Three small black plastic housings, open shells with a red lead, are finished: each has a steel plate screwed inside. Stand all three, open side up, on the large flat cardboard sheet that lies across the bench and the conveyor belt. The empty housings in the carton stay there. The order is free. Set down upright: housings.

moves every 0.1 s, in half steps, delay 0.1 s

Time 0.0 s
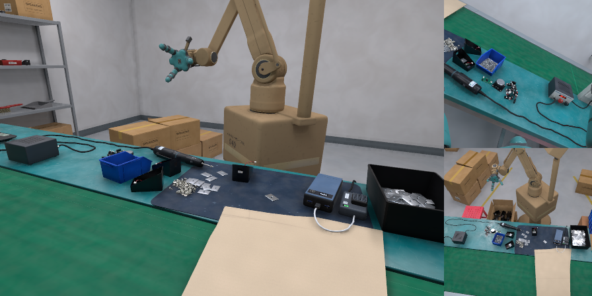C518 R447505547476512404404509525133t500420620i570540620m430540620e519428560

hold
R500504500
R500518500e500518500
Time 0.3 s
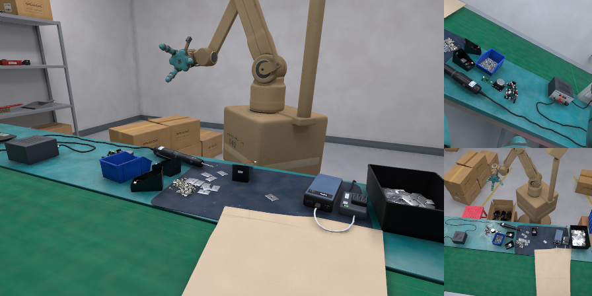C518 R447506547476512404404509525133t500420620i570540620m430540620e518428560

R500534500e500536500
R500546500e500546500
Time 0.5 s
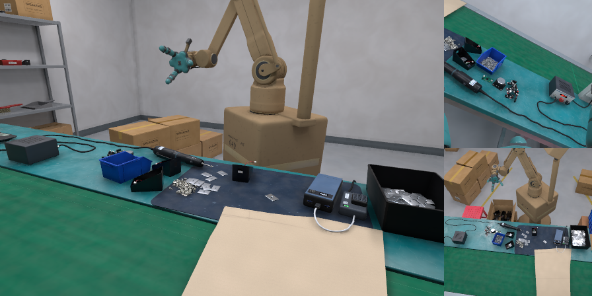C518 R447510547476512404404509525133t500420620i570540620m430540620e518432560

R502552499e493548505
R500550500e495546504
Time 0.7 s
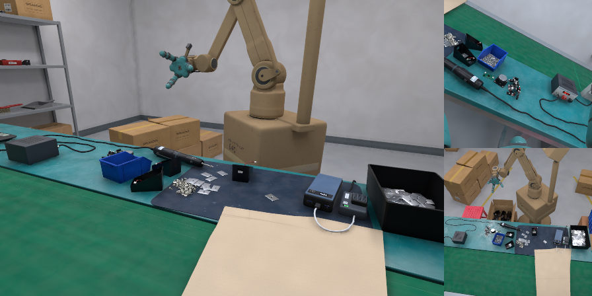C518 R447517547476512404404509525133t500420620i570540620m430540620e517437561

R500542500e500542500
R500536500e504538498
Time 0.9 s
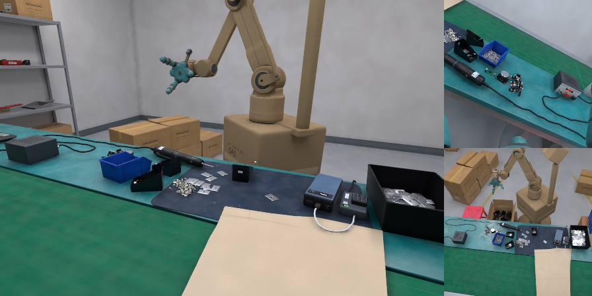C518 R447521547476512404404509525133t500420620i570540620m430540620e517442561

R500526500e508534494
R500512500e510520494
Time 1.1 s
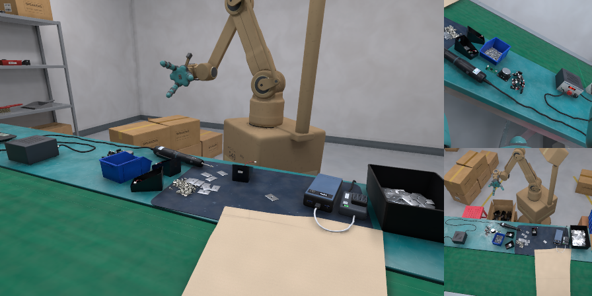C518 R447524547476512404404509525133t500420620i570540620m430540620e518446560

hold
hold
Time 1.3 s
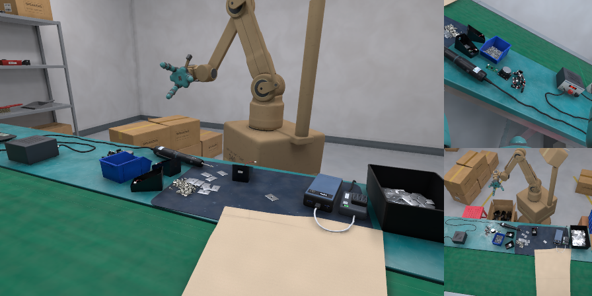C518 R447524547476512404404509525133t500420620i570540620m430540620e519447560

hold
hold
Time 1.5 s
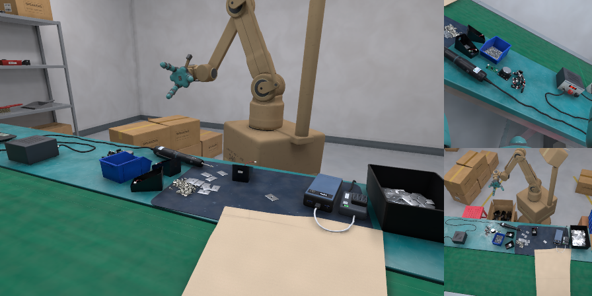C518 R447524547476512404404509525133t500420620i570540620m430540620e519446560

R512504482504502490500t500502500i499499500m501499500
R525508460509502481500t500505500i496497500m504497500
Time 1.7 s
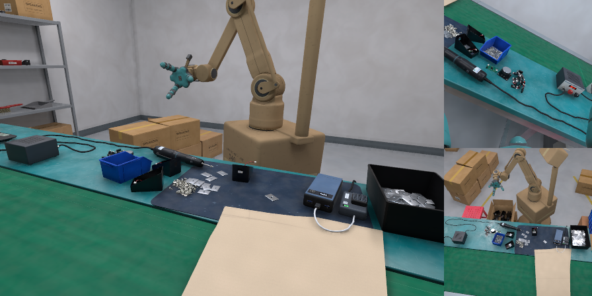C518 R448524546476514404404512526133t500420620i569540620m431540620e520446559

R534510441514502475500t500508500i493496500m507496500
R537512433516502470500t500510500i491495500m509495500
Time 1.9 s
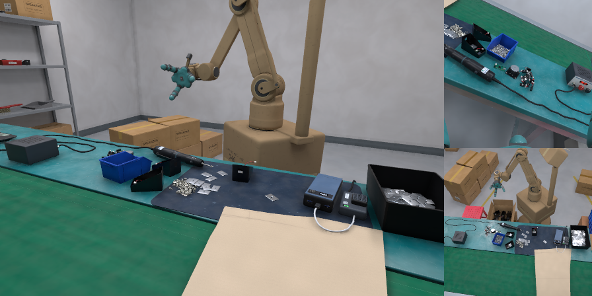C518 R453526537477523405406521528127t500426620i564537620m436537620e524443554

R541514427517502467500t500511499i491495499m509495499
R542514424519500468500t500511499i491495499m509495499
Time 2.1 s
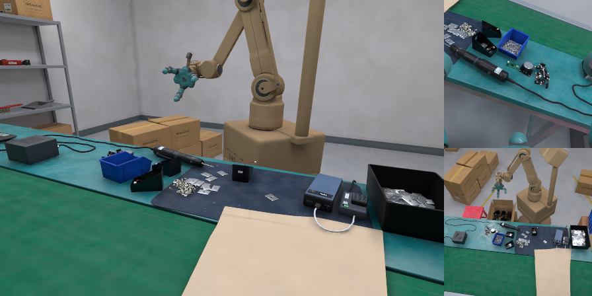C518 R456527531479530407409529530117t500431620i560534620m440534620e531441549

R542514424522498469500t500511499i491495499m509495499
R544514423523496471500t500511500i491495500m509495500
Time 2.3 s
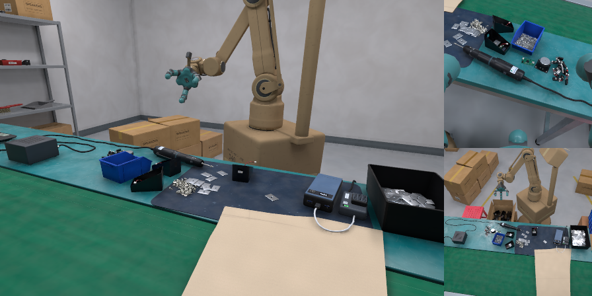C518 R461529523484540410413537532105t500438619i555532619m445532619e538439544

R545514421524494473500t500511500i490494500m510494500
R546516416526492474500t500511500i490494500m510494500
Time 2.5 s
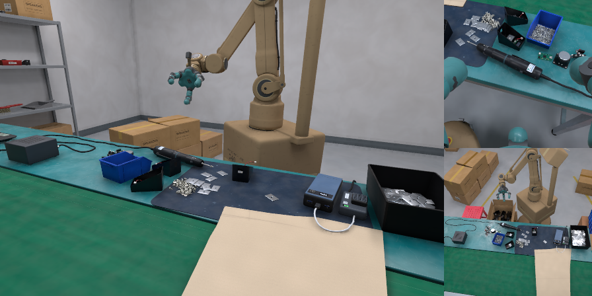C518 R466531514491549414416543534093t500444619i550529620m450529620e545438540

R548516416528490480500t500512500i490494500m510494500
R549514415530488483500t500512500i490494500m510494500
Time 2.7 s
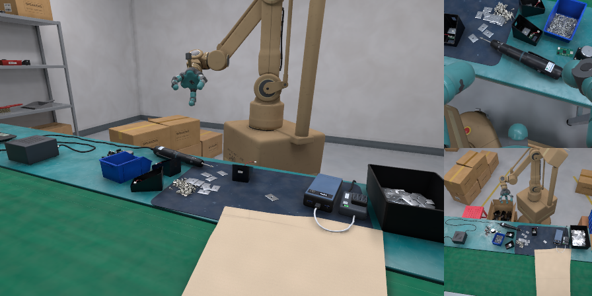C518 R471533504498559419419546536080t500451619i544525620m456525620e552438538

R549514413529486486500t500512500i490494500m510494500
R548516411530484490500t500511500i490494500m510494500
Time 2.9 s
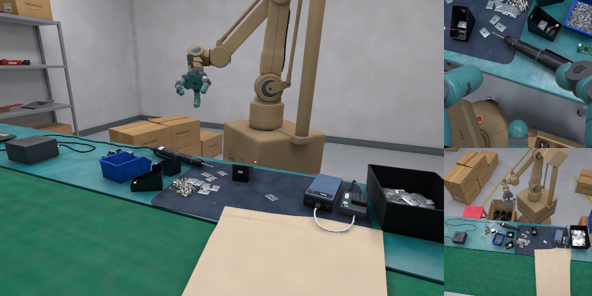C518 R477535495506568427419546537067t500458619i539522620m461522620e557438539

R551518408531482496500t500511500i489494500m511494500
R553516407529480501500t500510500i489494500m511494500
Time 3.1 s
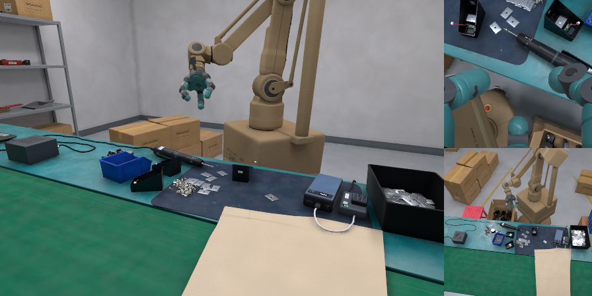C518 R482537485512577437418543537054t500464619i533519620m467519620e560438541

R551516408528480504500t500505500i493496500m507496500
R550518406525482507500t500504500i495497500m505497500
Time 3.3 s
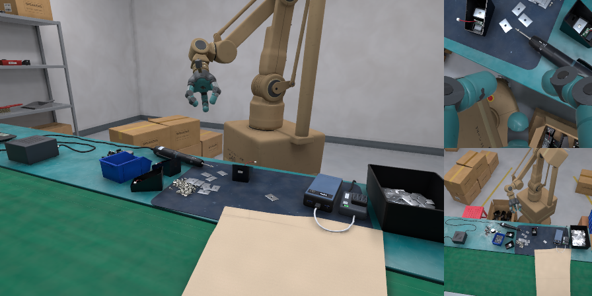C518 R488539475515583447415538535043t500469620i528516620m472516620e559438542

R552522405522484512500i497498499m503498499
R552526410519486516500t500506498i492496496m508496496
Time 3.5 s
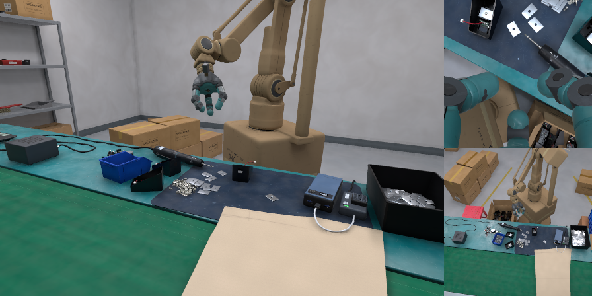C518 R494542464514589456411531533039t500470620i526515620m474515620e556438542

R550530410514486518500t500501499i498499499m502499499
R550536410510488520500t500503499i495497498m505497498
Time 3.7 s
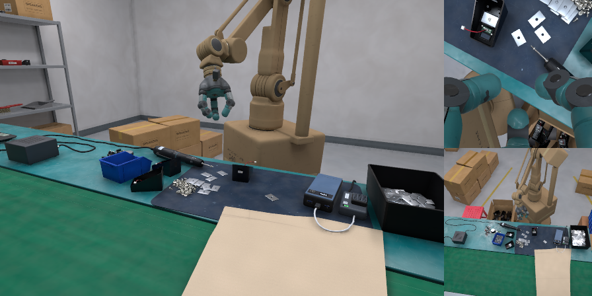C518 R499545455510592462407522530032t500473618i523513618m477513618e552438540

R548542416506492521500t500498501i502501502m498501502
R542548424502494521500t500501500i499500500m501500500
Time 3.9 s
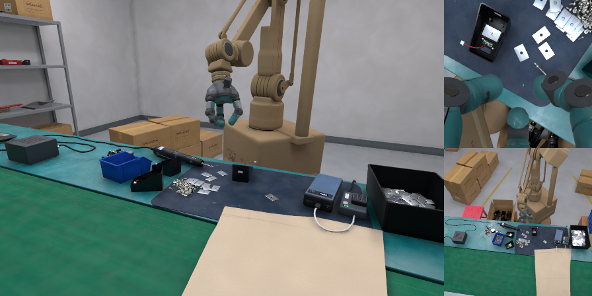C518 R505550445503594465405513528031t500473619i522513618m478513618e548438534

R533554439499498520500t500498501i502501501m498501501
R525554455498500516500m498501501
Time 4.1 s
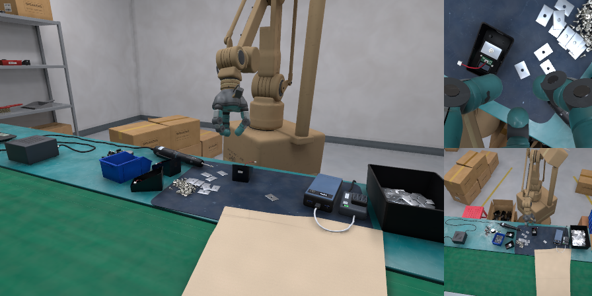C518 R508556439496594466404506527032t500473619i523513619m477513619e545439526

R515548474499500509500t500499501i502501501
R506540489
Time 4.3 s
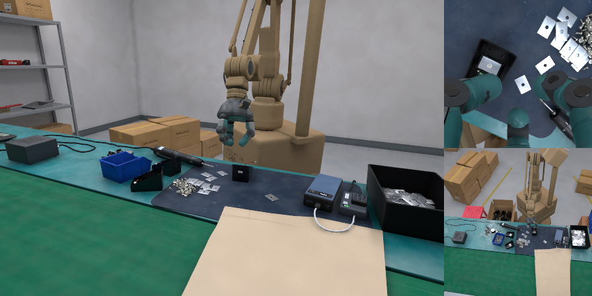C518 R510561435492593465404502527035t500472619i524514619m476514619e543440519

R501522497
hold
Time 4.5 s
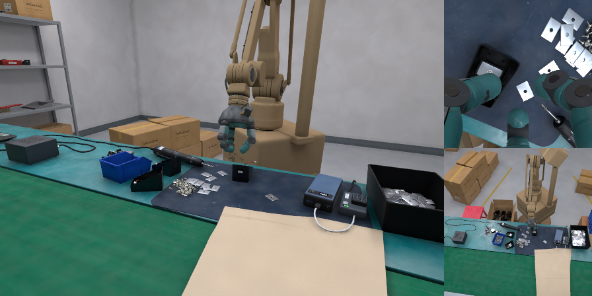C518 R510564435492593465404502527036t500472620i524514619m476514620e541441516

R501500502
hold
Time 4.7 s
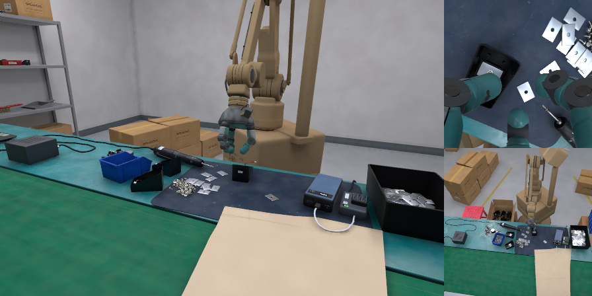C518 R511564435492593465404502527036t500472620i524514619m475514620e541441516

R499502498t500502500i499499500m502499500
R501518497t500501500m501500500
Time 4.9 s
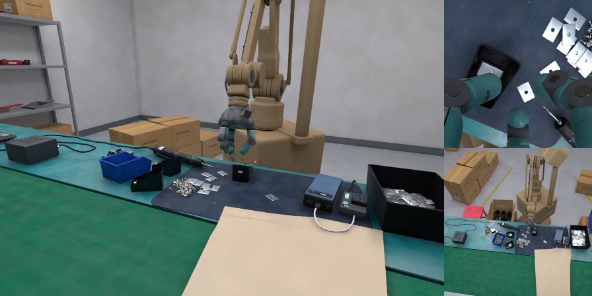C518 R510565435492593465404502527035t500472620i524514620m476514620e541441516

R500538496t500505498i495497497m505497497
R500550494498498501500t500502500i499499500m501499500
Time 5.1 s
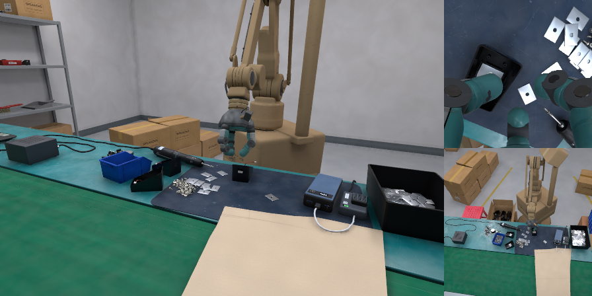C518 R511569434492593465404502527033t500473620i523513619m477513619e539443511

R499552498t500504500i497498500m504498500
R500542500t500504500
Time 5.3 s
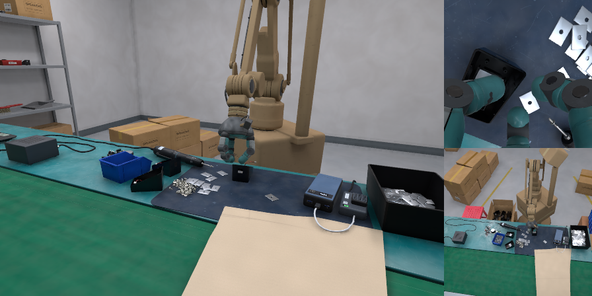C518 R510576434492593464404502526029t500476620i522513619m479512619e536446504

R500530500t500505500i497498500m503498500
R500516500t500505500i496498501m505497503
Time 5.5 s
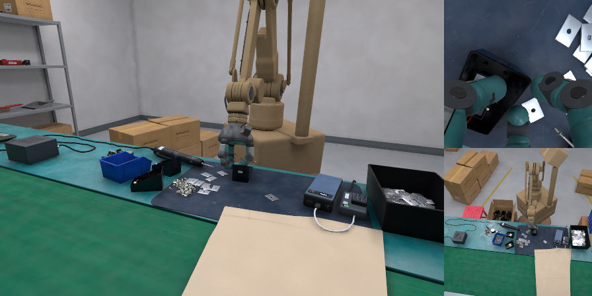C518 R510579434492593464404502526024t500479619i520512619m480511620e534448500

Rt500505500i495497503m505497503
Rt500505500i495497503m506496502
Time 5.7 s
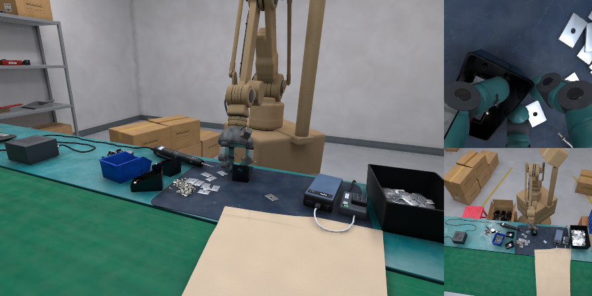C518 R510579434492593464404502526021t500481620i519511621m481511623e534448499

Rt500505500i493496501m507496499
Rt500505500
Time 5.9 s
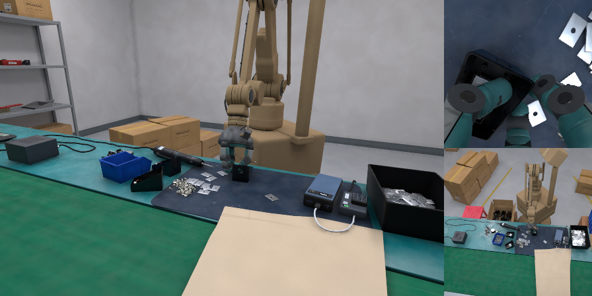C518 R510579434492593464404502526016t500484620i517510623m484509623e534448499

Rt500505500i494497498
Rt500505499m503498498
